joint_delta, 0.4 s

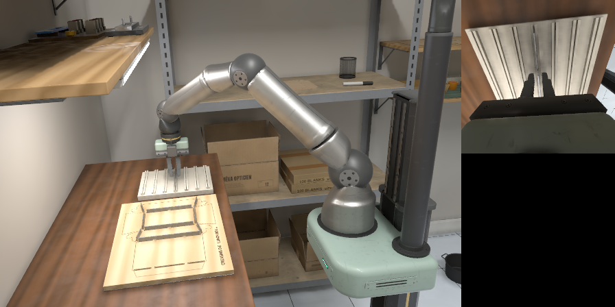R joints 25 42 -18 81 14 59 44, 527 -354 947, 0 0 -100, -100 0 0, 16. Torso joints 510. Base. Camera 456 963 1515, -9 -93 -36, -99 12 -5

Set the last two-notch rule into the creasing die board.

R500501500500500498500484
